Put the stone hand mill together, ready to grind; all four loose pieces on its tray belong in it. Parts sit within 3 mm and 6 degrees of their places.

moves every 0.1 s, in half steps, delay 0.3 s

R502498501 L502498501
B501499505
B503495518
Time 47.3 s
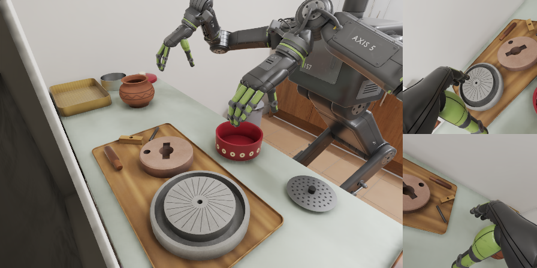C534 R477566462501600499407500462096t515488623i521606624m504606625r487607622l472604602e521560533 L532567372499600500593501537096t515512623i521394624m504394625r487393622l472396602e603544328

B505490536
B508486551
B510483562
B511481567
B511481566
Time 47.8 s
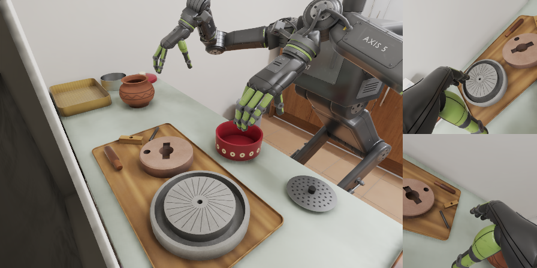C534 R474566451501600500411500454096t515488623i521606624m504606625r487607622l472604602e511560525 L537567366499600500589501546096t515512623i521394624m504394625r487393622l472396602e611544329

B510484560
B508487549
B505491534
B502496516
hold
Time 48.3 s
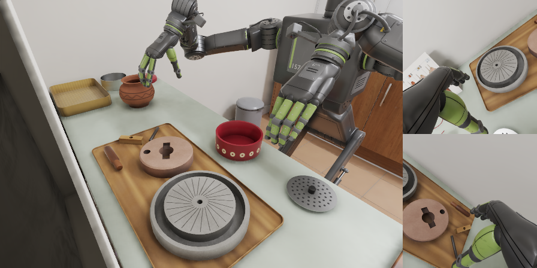C534 R470567424501600500424501435096t515488623i521606624m504606625r487607622l472604602e489560504 L550567356500600500576501565096t515512623i521394624m504394625r487393622l472396602e631544336

hold
hold
hold
hold
hold
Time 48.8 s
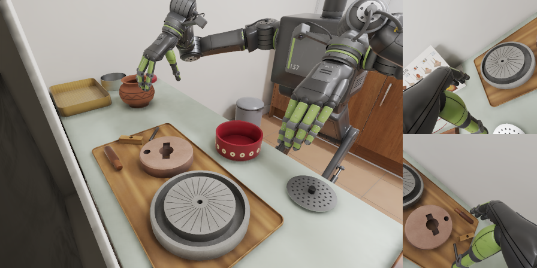C534 R471566420501600500426500433096t515488623i521606624m504606625r487607622l472604602e487560501 L553567354499600500574501567096t515512623i521394624m504394625r487393622l472396602e634544337

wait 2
Li499500500m500504500
Li498500500m500524497r500516501l500505502
Li496500500m501550480r500543492l502529507
Li495500500m502554456r502562465l506558491
Lm502533457r503547448l507558463
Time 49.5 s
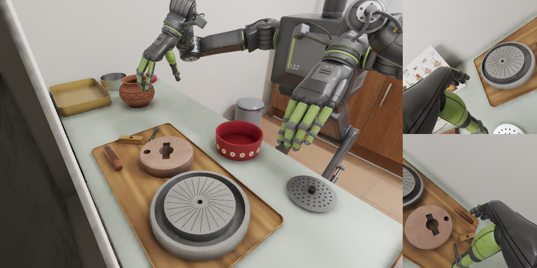C534 R470566420501600500426501433096t515488623i521606624m504606625r487607622l472604602e487560501 L552567354500600500574501567096t515512623i520394624m504402625r488397622l472397603e634544337

Lm501512475l505531455
Lm500503493r501503481l501507468
Lm500501495l500500490
Lr500499496l500500495
Ri499500500m500496500
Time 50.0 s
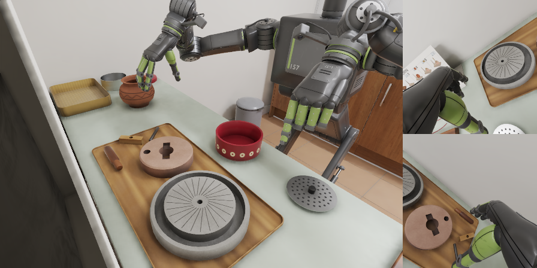C534 R470566420501600500426501433096t515488623i521606624m504606625r487607622l472604602e487560501 L552567354499600500574501567071t515512623i515396624m506456579r490461570l479461564e634544337

Ri497500500m500476497r500484501l500495502 Lr500500498l500499498
Ri496500500m501450480r500456492l502471507 Lr500500499
Ri495500500m502446456r502438465l506442491
Rm502467457r503453448l507442463
Rm501488475r502480458l505469455
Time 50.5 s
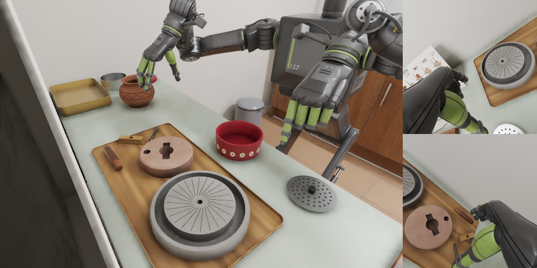C534 R470566420501600500426501433088t515488623i518605624m504578620r487586622l472594606e487560501 L552567354500600500574501567071t515512623i515396624m506456575r490460567l479461560e634544337

Rr501497481l501493468
Rm500499495l500502488
Rr500500498l500500496
Rr500501496l500500498
Rr500500498
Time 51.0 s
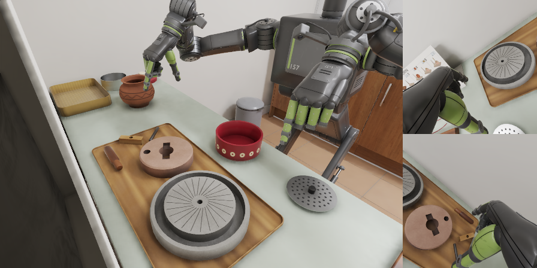C534 R470566420501600500426501433071t515488623i515605624m506544578r490539570l479539562e487560501 L552567354500600500574501567071t515512623i515396624m506456575r490460566l479461560e634544337

Rr500500498
Rr500500499
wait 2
R504502499497500497500
R510508496496500493500
R516512493493498490500e501504510
R521516490490498487500e501502516
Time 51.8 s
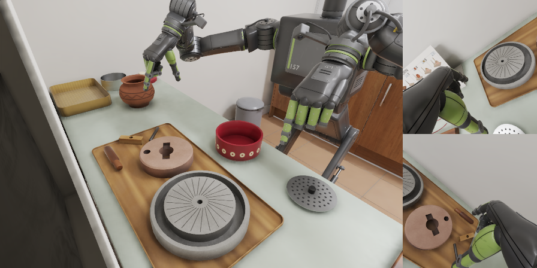C534 R470567420501600500426501433072t515488623i515605624m506544575r490540566l478539560e487560501 L552567354499600500574501567071t515512623i515396624m506456575r490460566l479461560e634544337

R524522490487500481500e503506520
R531526486485500476500e504510521
R537528486483500472500e505514526
R544528485481502466500e505512528
R551528486479504459500e507512533
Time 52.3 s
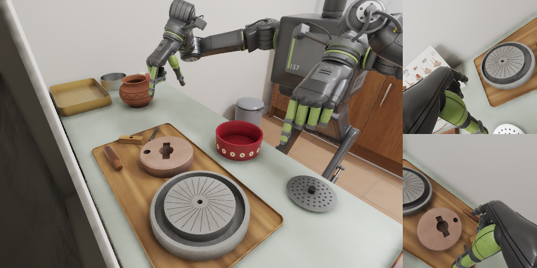C534 R476571417514599491427505432072t515488623i515605624m506544575r490540566l478539560e488562506 L552567354499600500574501567071t515512623i515396624m506456575r490460566l479461560e634544337

R555526488478506452500e508510534
R560522489478510446500e509510538
R561516491478516440500e511508540
R558508494478520432500e514510543
R552500496480524425500e515508544
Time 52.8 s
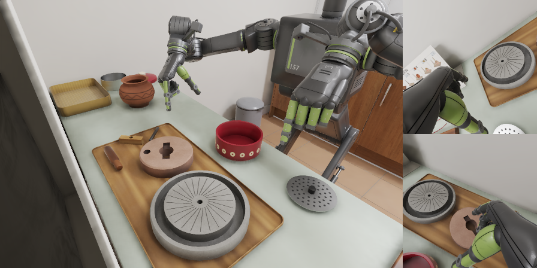C534 R490579413548583473428520433072t515488623i515605624m506544575r490540566l478539560e490564514 L552567354499600500574501567071t515512623i515396624m506456575r490460566l479461560e634544337

R544494499480530419500e518506547
R531486498483536414500e518502547
R514472492483542408500e515498538
R496448476481546404500e508498523
R481422457480544402500e497496497
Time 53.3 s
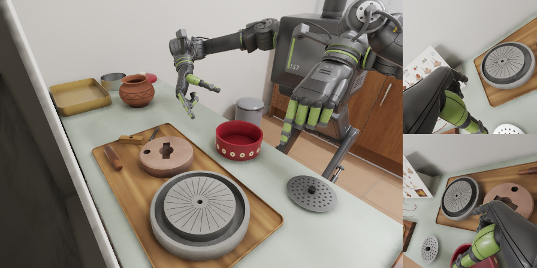C534 R504577410579530446439554442072t515488623i515605624m506544575r490540566l478539560e494566527 L552567354499600500574501567071t515512623i515396624m506456575r490460566l479461560e634544337

R471404445478540404500e488494476
R464400446478536404500e485492467
R458406454478532401500e485488467
R451416461477528397500e485486464
R447428468477526394500
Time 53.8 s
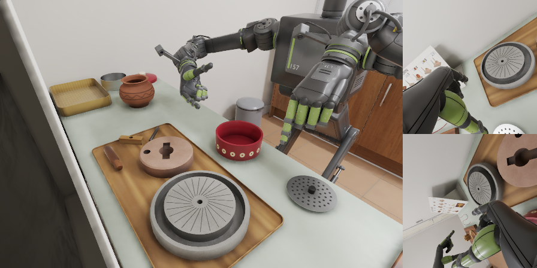C534 R500560401551464422477582447072t515488623i515605624m506544575r490540566l478539560e494565527 L552567354500600500574501567071t515512623i515396624m506456575r490460566l479461560e634544337

R444442474477522394500
R445454478477520394500e488484462
R446468482474518394500e488476462
R451478487473518395500e488470465
R453490490471518396500e489468463
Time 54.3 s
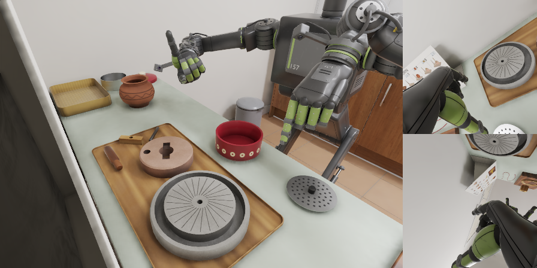C534 R482537390469436430541557429072t515488623i515605624m506544575r490540566l478539560e489560516 L552567354500600500574501567071t515512623i515396624m506456575r490460566l479461560e634544337

R458500494471520399500e490468465
R463506500467520403500e493468465
R467510504466524408500e493464470
R467506512464530415500e495460469
R467502527464536426500e497462472 Le501502501
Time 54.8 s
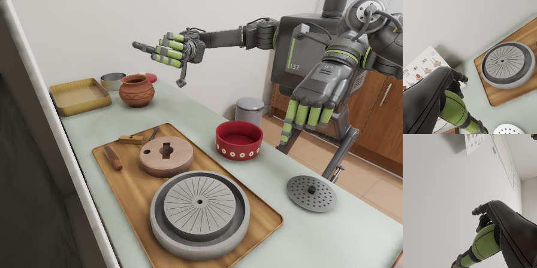C534 R467536388414480452550488414072t515488623i515605624m506544575r490540566l478539560e487552506 L552567354500600500574501567071t515512623i515396624m506456575r490460566l479461560e634544337

R467488541468542439500e500460475
R471486551472546449500e500464480
R477488556475546454500e502466482
R480506559479546453500e503468483
R478536563482550447500e502478490
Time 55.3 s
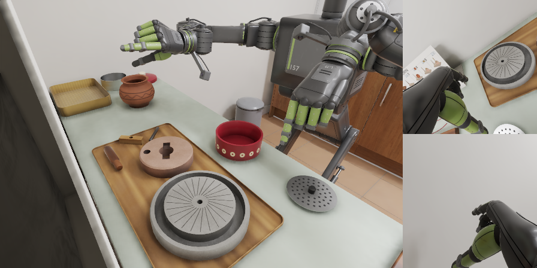C534 R457539395408533479498442418072t515488623i515605624m506544575r490540566l478539560e486541500 L552567354499600500574501567071t515512623i515396624m506456575r490460566l479461560e634544337

R477572568484554440500e500494492
R479594568486554440500e500502492
R488596565489552443500e500504494
R498586561492550449500e499510496
R509574558493548456500e499510496
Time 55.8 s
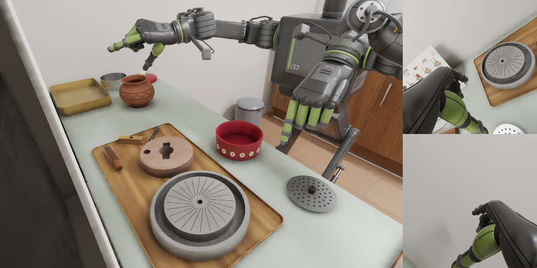C534 R452551412432573508436446445072t515488623i515605624m506544575r490540566l478539560e486537498 L552567354499600500574501567071t515512623i515396624m506456575r490460566l479461560e634544337

R515564552498544463500e500504497
R518554550499540467500e500506497
R519540543500538472500e500504494
R518532538502534476500e500502497
R518528533503528480500
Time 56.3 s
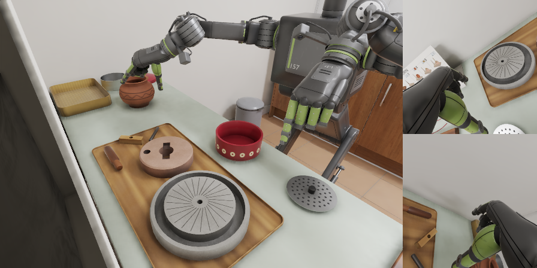C534 R454573428475594525404478484072t515488623i515605624m506544575r490540566l478539560e486539498 L552567354500600500574501567071t515512623i515396624m506456575r490460566l479461560e634544337

R517520528503524486500
R515514521503518489500
R513510516503514492500
R507504510503508494500
R504500504500504497500
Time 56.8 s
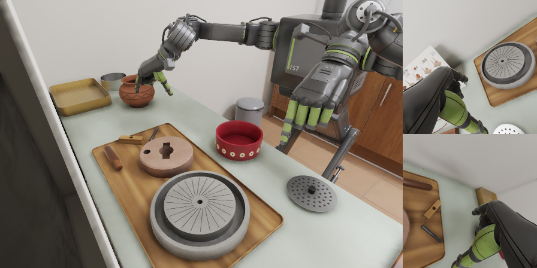C534 R459581438500596530401497511072t515488623i515605624m506544575r490540566l478539560e486541498 L552567354500600500574501567071t515512623i515396624m506456575r490460566l479461560e634544337

hold
R501498501500500500500
hold
hold
hold
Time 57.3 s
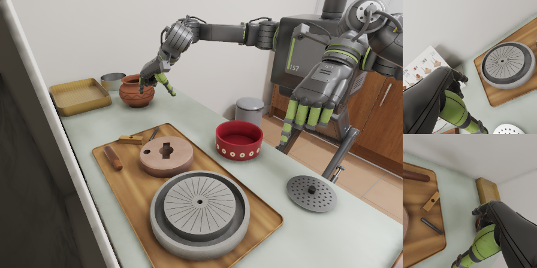C534 R461583439505595531401500516072t515488623i515605624m506544575r490540566l478539560e486542498 L552567354499600500574501567071t515512623i515396624m506456575r490460566l479461560e634544337

Re500494500
R504496501
hold
hold
hold
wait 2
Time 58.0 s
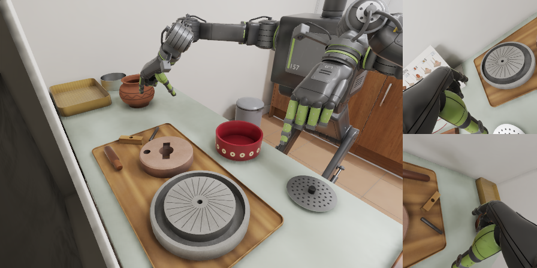C534 R461583439505595531401500516072t515488623i515605624m506544575r490540566l478539560e486541498 L552567354500600500574501567071t515512623i515396624m506456575r490460566l479461560e634544337

R489498491t500502501i500496501e502484490 L493498487496516501500t500498501i500502501
R478502483t500512502i500483499e502480482 L485498476494532503500t500488501i500512501
R479512484t500512501i500483497e502484482 L482498467493540504500
R485526490t500513500i500486491e502488487 L482498467493540504500t500487501i500510500
R489534494i501487484e500502489 L482500470493540504500i500503500
R493534496t500503498i501489487e500508492 L483498472493538504500t500502499
R496534499t500501497i501490493e499514490 L483502472493538504500t500496500i500510500m500500498r500500499l500500499
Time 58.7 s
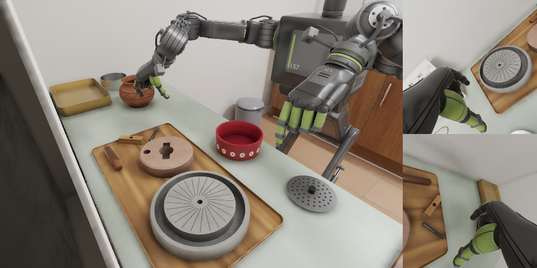C534 R457586436505595531401500516050t515500626i515586620m506544575r490540566l478539560e487537495 L548567348497600495589505545051t515499626i515409626m506456575r490460566l479461560e638546337

R496534499t500506493i501491499 L483504474493540504500t500498500i500501500m500500499r500500499l501500500
R497534497t501511484i501495500 L483504474491540506500t500489500i500509500m500500499r500500499l500500499
R499538499t501510485i501495500 L486510474491540506500t500500499i500495500m500500501r500500501l500500501
R499536499t500509489 L486512474493538504500
R497536500t500509496 L486516477491538503500
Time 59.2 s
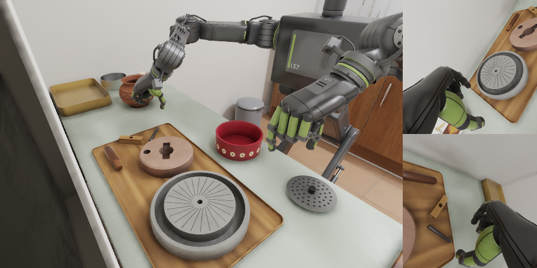C534 R455594435505595531401500516033t516509620i517570608m506544575r490540566l478539560e486540493 L544567341492599491599509513045t515495625i515415626m506456573r490460566l479461559e640548337

R497534500t501508499 L486520480491540503500
R497536500t501503500 L489522480493540504500
R499536499t501503500 L490524482493540504500
R499536499 L492526483491540506500
R497534500t500502499i500497499m500500499l500500499 L490528484490540504500
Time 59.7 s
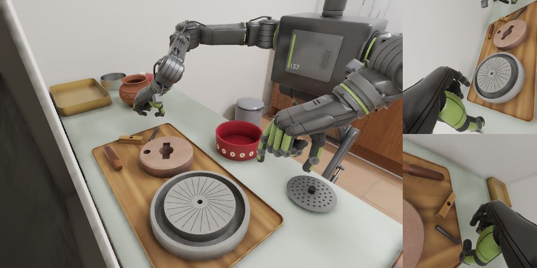C534 R454606434505595530401500516016t517524607i518567608m506544574r490540566l478539560e486546492 L539573333485598488596512473047t515495624i515411626m506456574r490460567l478461560e638553337

R497534500t500502500i499500500m500499500l501500500 L492530483491538503500
R499532499t500501500i500501500m500499500e502510490 L490530484491538503500
R499530499m500500501 L492532486493538504500
R500526500m500501500 L493536490494530503500
R501522501 L496536493496518501500
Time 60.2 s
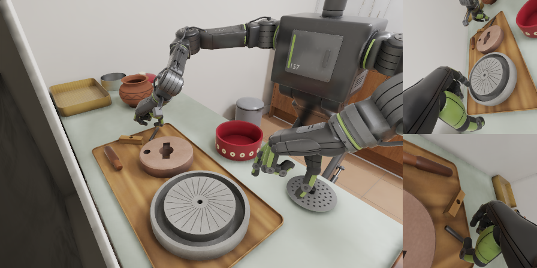C534 R453616434505595530401500516013t517527607i517566608m506543574r490540566l479539560e487550490 L536581328477597488579511440047t515496624i515411626m506456574r490460567l478461560e631558338

R501512501 L500524497497508500500
hold
hold
hold
hold
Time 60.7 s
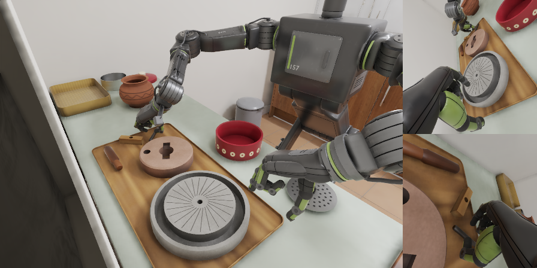C534 R453621433505595530401500516013t517527607i518567608m506544574r490540566l479539560e487552489 L534588326474596489569510428047t515496624i515411626m506456574r490460567l478461560e627561339

L501496501
L503494503
hold
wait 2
R500510503
R499520504501498501500
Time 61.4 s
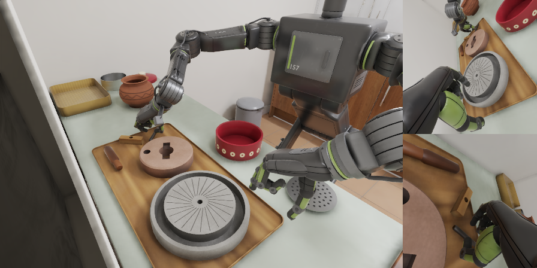C534 R453621433505595530401500516013t517527607i518567608m506544574r490540566l479539560e487552489 L535587326474596489569510428047t515496624i515411626m506456574r490460567l478461560e627561339

R500526506
R500524503
R499524504
R499522504500498500500
R500514503
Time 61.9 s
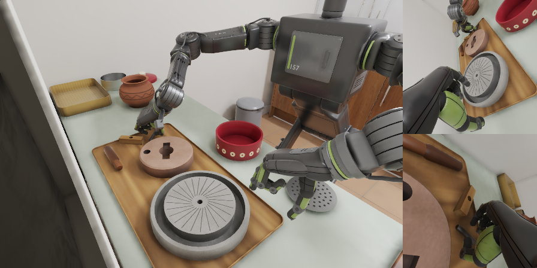C534 R453625434505595531401500515013t517527607i518567608m506544574r490540566l479539560e487555488 L535587326474596489569510428047t515496624i515411626m506456574r490460567l478461560e627561339

hold
hold
hold
Rt500505500i500495501
hold
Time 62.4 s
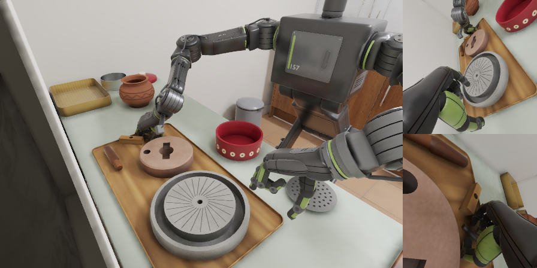C534 R452629434504595531401499515013t517527606i518567607m506544574r490540566l479539560e487557488 L535587326474596489569510428047t515496624i515411626m506456574r490460567l478461560e627561339

hold
R504502501499500499500t500502500i500495500
Ri501495500
Rt500498500i501495500
Rt500496500i500495500
Ri500495500
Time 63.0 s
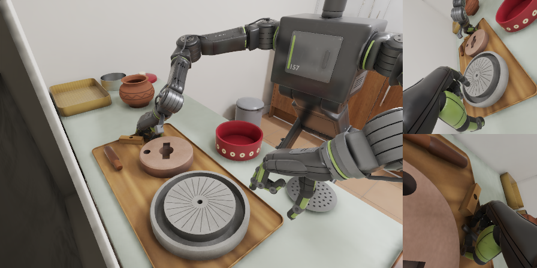C534 R452629434504595531401499515006t517532607i518563608m506544574r490540566l479539560e487556488 L535587326474596489569510428047t515496624i515411626m506456574r490460567l478461560e627561339

Ri500495500
Ri500495500
Ri500495500
hold
Rt501504499i501498499
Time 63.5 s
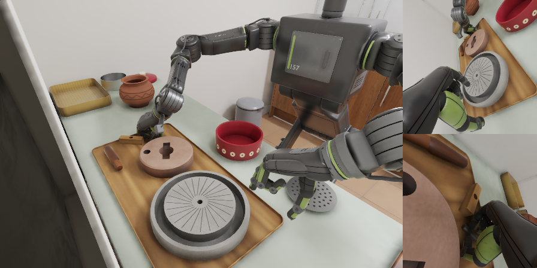C534 R452629434504595530401500515006t517529607i519556607m506544574r490540566l479539560e487557488 L535587326474596489569510428047t515496624i515411626m506456574r490460567l478461560e627561339

Rt501510496i501493496m500500497r500501498l500500498
Rt502515493i503488492r500500497l500500497
Rt501514493i503487491m500500497r500500497l501500497
Rt500514492i503484490m500500497r500500497l501500497
Ri503485491m500500497r500500497
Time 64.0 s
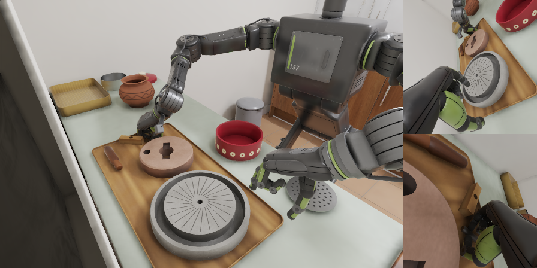C534 R452629434504595530401500515001t518532606i519554607m506544572r490540565l479539559e487557488 L535587326474596489569510428047t515496624i515411626m506456574r490460567l478461560e627561339

Rm500500497r500500497l500500498
Rt500513492i503484490m500500497r500500497l500500498
hold
R503494503m500500497r500501498l500501498
R503476503
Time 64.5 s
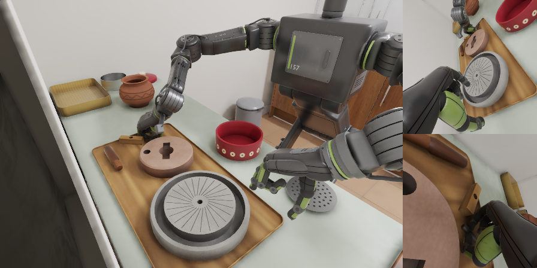C534 R452629434504595530401500515001t519534606i519555608m506544568r490540560l479539555e487556488 L535587326474596489569510428047t515496624i515411626m506456574r490460567l478461560e627561339

R506452494496500501500t500511493i503485490m500500497r499501498e497474511
R513430485486498503500t499507496i502489493m500501498l500501499e494464517
R520414472475496503500t499505497i502490494m500501498r500501499 Le499494499
R527406459465494504500t499507496i502489493l500501499
R533406448455492505500t500508495i502487492r500502499l500501499
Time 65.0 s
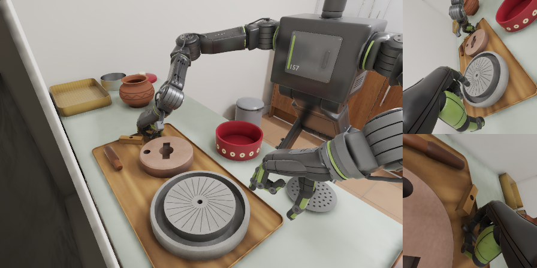C534 R453622433504596528401500514001t519533607i519554608m506544564r490541557l479540552e487552491 L535587326475596489569510428047t515496624i515411626m506456574r490460567l478461560e627561339

R537414444452492505500t500510494i503486490
R540426435453492504500t500512493i503484489
R545444423452492502500t501513492i504483488
R550466414452492502500e500508489
R553486409452492502500t500513492e500518480
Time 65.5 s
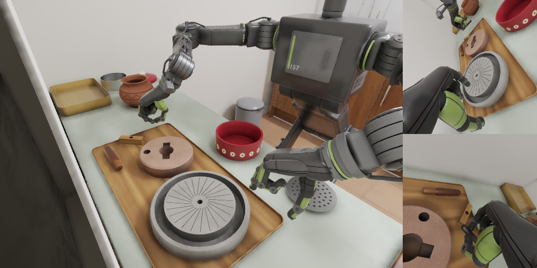C534 R461599419499600491400500508001t518533607i519554609m506545562r490543556l478542551e486546499 L535587326474596489569510428047t515496624i515411626m506456574r490460567l478461560e628560339

R555496407455492502500e502526467
R555502407456492501500e505538459
R553500406453492501500e508542456
R552506407455492500500e510548456
R552504407455492500500e515552452
